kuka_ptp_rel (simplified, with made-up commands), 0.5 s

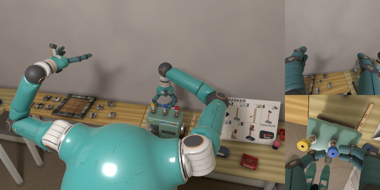R joints 98 39 -59 84 84 -102 139, 537 -63 219, -1 -1 -100, 26 -96 1, 28, tips 0 -23 129, 12 22 131, -12 22 131. L joints 37 71 52 142 -110 84 -55, 416 341 567, 98 -17 -7, -17 -99 -2, 126, tips 0 75 145, 12 -74 147, -12 -74 147. Torso joints 430. Base. Camera -401 -199 985, 78 22 -59, 24 -97 -4

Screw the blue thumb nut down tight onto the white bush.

R: PTP_REL {A1 1.10, A2 0.83, A3 -1.80, A4 0.36, A5 1.45, A6 1.18, A7 -57.96}
R: GRIP(28.5)
